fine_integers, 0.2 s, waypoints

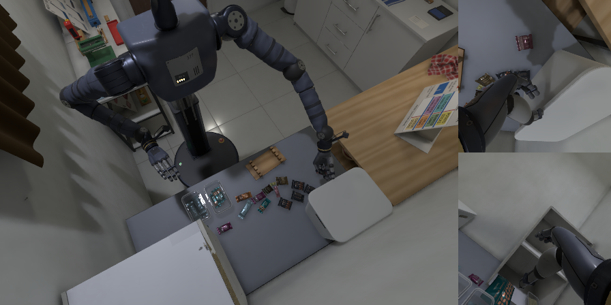R 326 -234 336, 79 4 -62, 61 13 78, 96, tips 15 -12 123, 21 106 124, 4 106 125, -13 107 122, -28 104 102. L 687 381 185, 91 -33 -24, 23 -8 97, 30, tips 15 -24 124, 24 -69 125, 6 -69 125, -10 -40 66, -22 -39 60. Base. Camera 744 -188 1274, -36 20 -91, 54 84 -3
32583,-23364,33647,15502,17902,7926,9600,1498,-1206,12306,2111,10568,12423,396,10635,12532,-1254,10671,12162,-2814,10438,10222,68721,38107,18532,15524,10921,8521,2979,1479,-2421,12427,2392,-6893,12547,620,-6906,12543,-995,-3993,6590,-2163,-3883,5967,0,0,0

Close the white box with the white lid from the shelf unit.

32611,-23347,33646,15502,17904,7926,9600,1492,-1200,12307,2112,10562,12425,393,10631,12533,-1256,10666,12164,-2815,10434,10224,69025,38115,18414,15528,10935,8522,2990,1504,-2485,12428,2388,-6852,12544,617,-6913,12540,-1005,-3994,6544,-2120,-3931,5938,0,1,0
